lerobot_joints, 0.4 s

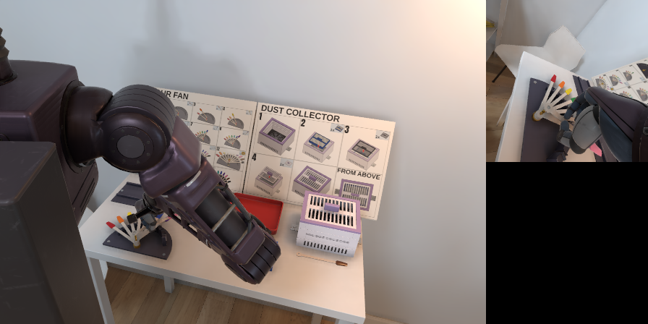R joints -1 36 -38 119 18 -59 13, 350 -90 51, 0 -2 -100, 82 57 -1, 0, tips 15 29 90, 16 46 92, 6 36 55, -8 33 50, -17 32 46. Torso joints 787. Base. Camera -359 -264 722, 83 -8 -55, -7 -100 5
{"j1.pos": -1.2, "j2.pos": 35.9, "j3.pos": -37.6, "j4.pos": 119.4, "j5.pos": 18.0, "j6.pos": -58.9, "j7.pos": 13.1, "grip.pos": 0, "thumb_x.pos": 14.7, "thumb_y.pos": 29.2, "thumb_z.pos": 90.5, "index_x.pos": 15.6, "index_y.pos": 45.6, "index_z.pos": 91.7, "middle_x.pos": 5.9, "middle_y.pos": 36.2, "middle_z.pos": 54.8, "ring_x.pos": -8.1, "ring_y.pos": 33.5, "ring_z.pos": 49.5, "little_x.pos": -16.8, "little_y.pos": 31.7, "little_z.pos": 45.8, "t1.pos": 787.4, "forward.pos": 0.0, "left.pos": 0.0, "turn_left.pos": 0.0}

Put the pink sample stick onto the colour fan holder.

{"j1.pos": -1.3, "j2.pos": 35.8, "j3.pos": -37.6, "j4.pos": 118.9, "j5.pos": 17.9, "j6.pos": -58.6, "j7.pos": 12.9, "grip.pos": 0, "thumb_x.pos": 15.5, "thumb_y.pos": 35.0, "thumb_z.pos": 87.7, "index_x.pos": 16.6, "index_y.pos": 40.4, "index_z.pos": 88.8, "middle_x.pos": 5.8, "middle_y.pos": 36.2, "middle_z.pos": 54.7, "ring_x.pos": -8.2, "ring_y.pos": 33.6, "ring_z.pos": 49.0, "little_x.pos": -16.2, "little_y.pos": 31.7, "little_z.pos": 46.1, "t1.pos": 787.4, "forward.pos": 0.1, "left.pos": -0.1, "turn_left.pos": 0.0}
